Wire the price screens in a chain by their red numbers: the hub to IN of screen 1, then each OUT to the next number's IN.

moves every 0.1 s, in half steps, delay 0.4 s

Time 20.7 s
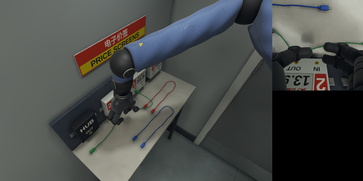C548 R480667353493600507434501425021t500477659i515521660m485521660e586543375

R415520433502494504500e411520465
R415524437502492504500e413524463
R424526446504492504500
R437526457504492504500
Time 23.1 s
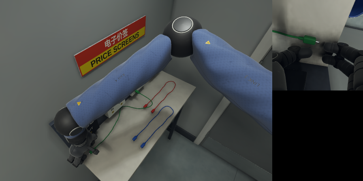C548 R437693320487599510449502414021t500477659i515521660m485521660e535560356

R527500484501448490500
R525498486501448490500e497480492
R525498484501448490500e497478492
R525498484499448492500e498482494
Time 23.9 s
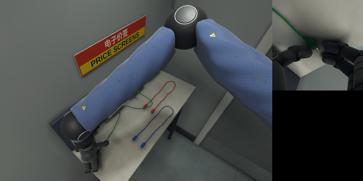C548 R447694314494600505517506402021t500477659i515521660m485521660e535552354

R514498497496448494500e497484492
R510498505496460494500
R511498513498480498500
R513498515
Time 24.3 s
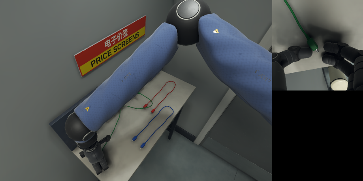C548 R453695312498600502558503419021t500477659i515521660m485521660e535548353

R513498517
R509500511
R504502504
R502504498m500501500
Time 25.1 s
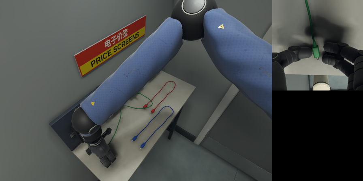C548 R457695316500600500576500435021t500477659i515521660m485521660e538544354

R503498508502474498500
R507494517502452498500e511510511
R509494519500464500500i500500501e520520522
R509498519
R503500510
R502504500502500500500i500500499
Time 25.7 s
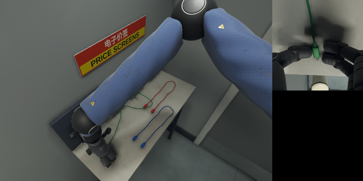C548 R458695316500600500580500440021t500478658i515521660m485521660e538544354

R500504496
hold
R500502498500500500500
Rm500500501
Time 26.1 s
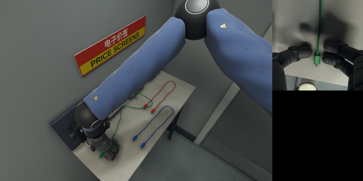C548 R459695321500600500589500454021t500477659i515521660m485521660e541546357

Rt500504501i500497501m500496501
Rt500505500i500496500
Ri500495500m500495500
Rt500503500i500495500m500495500
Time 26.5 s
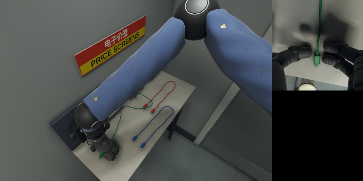C548 R459695320500600500589500455021t500478658i515521660m485521660e541546357

Rt500503500i500496500m500495500
Rt500498500i500496500m500500501
Ri500496500
Ri500496500
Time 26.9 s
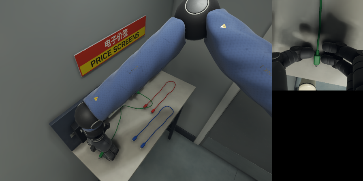C548 R459695320500600500589500455013t500482658i515517660m485517660e541546357

Ri500496501
Ri500496501
Ri500496501
Ri500496501
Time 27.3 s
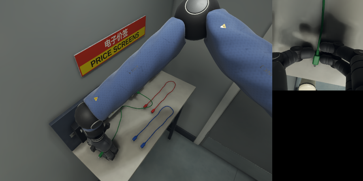C548 R459695320500600500589500455009t500482658i515512659m485515659e541546357

Ri500495500
Rt500502500i500499500m500499500
Rt500505499i500499499m500497499
Rt500508497i500497498m500495498
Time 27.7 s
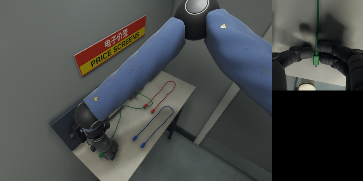C548 R459695320500600500589500455008t500481658i515508660m485515659e541546357

Rt500508497i500496498m500494498
R500492496
R500484496500502500500t500507497i500496498
R500476498500510500500
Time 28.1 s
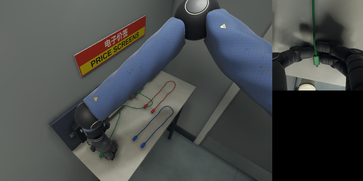C548 R459695320500600500589500455006t500482658i515505659m485515659e541546357

R500472498500520500500t500504498i500498499m500495499
R500472496500532500500m500496499
R500472498500540500500
R500472498500548500500m500495498
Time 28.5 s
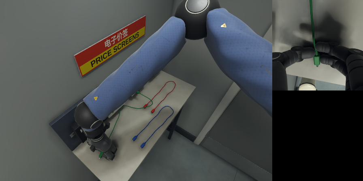C548 R459694320500600500589500454003t500483658i515504659m485514660e542545357

R500472498498554500500t500505498e513504509
R500474498498558500500t500506498i500497499m500494498e513504509
R498472498500558500500t500507497i500496498m500494497
R500474500500556500500t500507496i500495498m500493497
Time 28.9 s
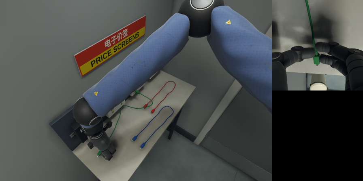C548 R459688321500600500577500436003t500483659i515504659m485514660e544544358

R500474500500556502500t500508495m500492496
R500474502500558500500
R500472502500558500500i500495497e509504507
R498476504500558500500e508502505
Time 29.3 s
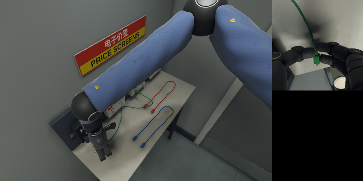C548 R459683321500600499543500410002t500484659i515504659m485514661e547545360

R497480508500556500500
R495490514500556500500
R491500515500556502500
R487506515500552500500
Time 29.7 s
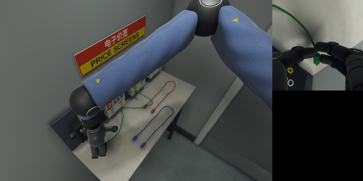C548 R459677322499600500502500400002t500484659i515503659m485514661e551546362

R485506515502544500500e492518501
R483508513502534500500e490514499
R485508511502526500500e490516499
R490504505500514500500t500507496i500496498e496516502
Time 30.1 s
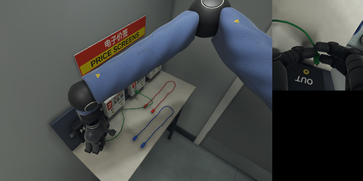C548 R458675325498600500460499408002t500484659i515503659m485514661e552549364

Rt500505497i500498499m500494497e500506502
Rt500504498m500495498
R500496498502500502500
Ri500498499
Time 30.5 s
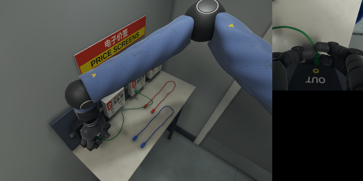C548 R454678328499600501437500423002t500484659i515503659m485514661e550552364

hold
hold
hold
R502498498
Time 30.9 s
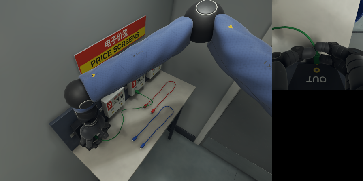C548 R454678328498600501435500424002t500484659i515503659m485514661e550552364

R502500498
hold
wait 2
R498496496504504504500
R496496496509510511500
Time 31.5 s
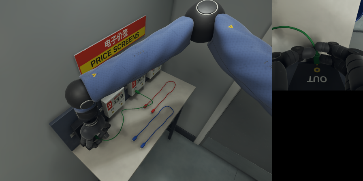C548 R454678329498600501435500424002t500484659i515503660m485514661e551553364

R496496496511512515500
R494496496511510513500
R494498500507506509500
R492498501
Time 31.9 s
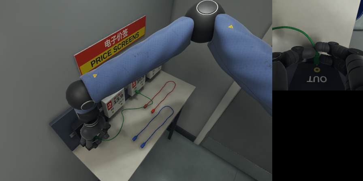C548 R454678329497600502434500425002t500484659i515503660m485514661e551553364

R494498504
R494498504
R494498504e496498498
R494496504
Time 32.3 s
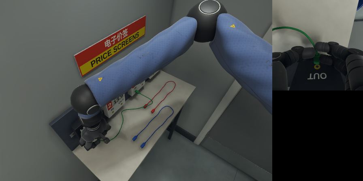C548 R452678329488599510429499430002t500484659i515503660m485514661e552553365

R494496502
Rt500506497i500497498m500494497
Rm500493497
Rt500507496i500496498
